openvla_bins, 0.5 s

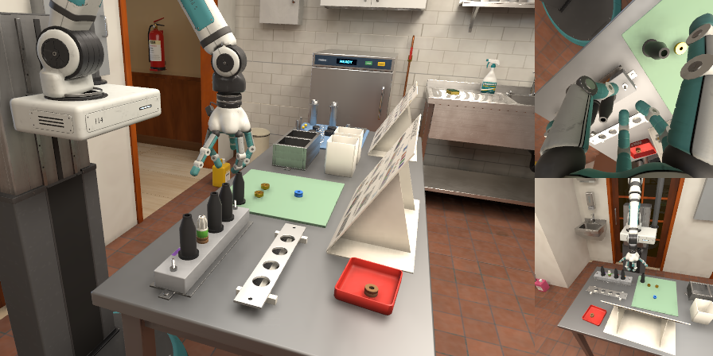R -97 -34 1005, -4 93 37, 94 15 -29, 38, tips 0 -27 146, 110 -36 131, 16 22 146, -16 22 146, -111 -36 131. Base. Camera 1348, 4 -93 -36

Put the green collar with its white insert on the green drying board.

108 156 39 128 128 128 56 128 129 128 128 128 128 128 127 128 128 127 128 128 129 129 128 128 128
